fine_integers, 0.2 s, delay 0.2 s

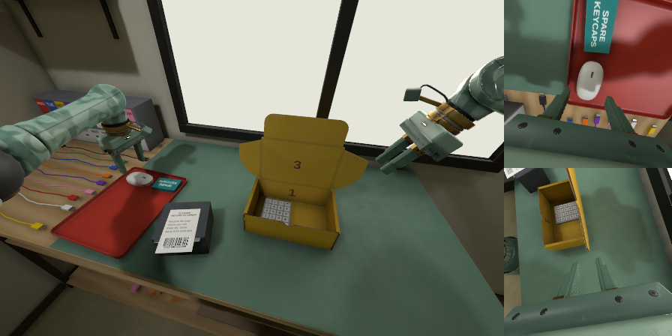R 646 -200 187, 0 48 -88, 100 1 0, 30. L 613 532 79, 0 9 -100, -100 9 1, 64. Base. Head 14 38. Camera 217 21 458, 76 19 -62, 24 -97 0
64645,-19996,18742,-19274,-19531,-4963,2982,61258,53195,7918,-20720,22776,1020,6368,0,0,0,2446,6640

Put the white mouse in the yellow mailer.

64663,-20019,18696,-19270,-19530,-4955,2982,61251,53006,6618,-20846,22807,849,6588,3,-2,1,2441,6640
